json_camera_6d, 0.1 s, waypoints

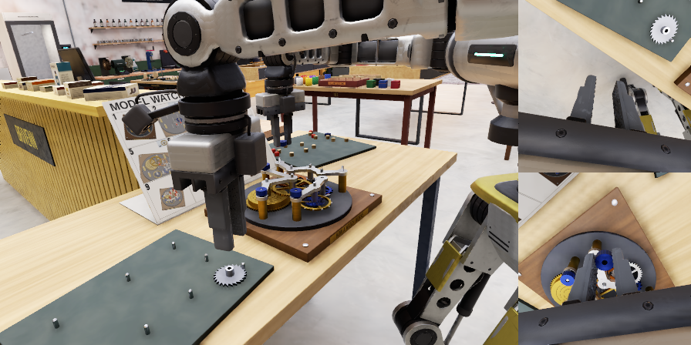R 59 -81 853, 7 93 35, 91 -21 36, 20. L -32 67 383, 7 93 36, 39 -36 85, 22. Base. Camera 363, -7 -93 -36
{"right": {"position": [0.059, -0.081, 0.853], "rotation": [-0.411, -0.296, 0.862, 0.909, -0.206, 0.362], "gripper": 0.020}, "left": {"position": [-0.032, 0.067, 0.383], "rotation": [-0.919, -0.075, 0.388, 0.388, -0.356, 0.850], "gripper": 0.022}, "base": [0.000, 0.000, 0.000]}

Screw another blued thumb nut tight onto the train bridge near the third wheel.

{"right": {"position": [0.049, -0.061, 0.839], "rotation": [-0.563, -0.255, 0.786, 0.823, -0.256, 0.506], "gripper": 0.000}, "left": {"position": [-0.032, 0.067, 0.384], "rotation": [-0.919, -0.076, 0.387, 0.387, -0.356, 0.850], "gripper": 0.022}, "base": [0.000, 0.000, 0.000]}
